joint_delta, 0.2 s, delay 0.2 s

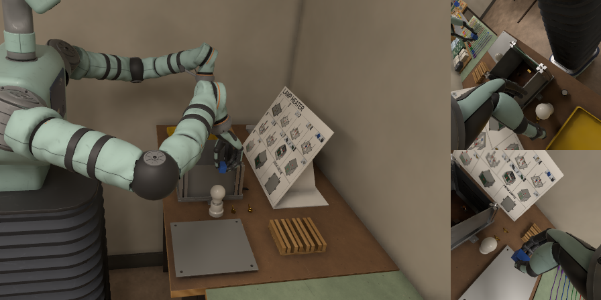R joints 72 47 -52 102 100 -115 102, 502 -122 202, -26 0 -97, 97 0 -26, 12, tips 13 28 104, 19 53 105, 5 52 104. L joints 58 52 -32 89 128 -129 -4, 494 268 190, 0 41 -91, 0 91 41, 72, tips 13 2 104, 18 -81 105, 3 -84 105. Torso joints 303. Base. Camera 298 -986 708, 21 86 -46, 98 -19 8

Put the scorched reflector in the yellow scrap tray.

R501501500502502499502488t501518493i499489496m499490496 L562372459429428512542463t500478500i500519500m500520500 B500500500
